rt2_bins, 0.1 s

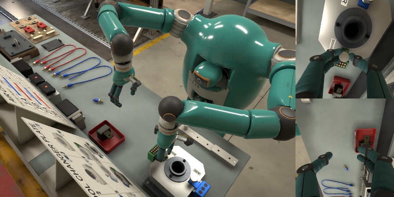R 463 -190 183, -1 1 -100, 100 -5 -1, 62, tips 0 -40 145, 12 39 146, -12 39 146. L 525 55 113, 0 1 -100, 97 24 0, 15, tips 0 17 145, 12 -14 146, -12 -16 146. Base. Camera 890 249 803, -55 -43 -72, -64 77 4

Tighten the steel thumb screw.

0 128 128 128 128 128 128 129 128 128 128 128 128 128 128 128 128 128 128 128 128 128 90 254 128 128 128 128 128 128 128 128 128 128 128 128
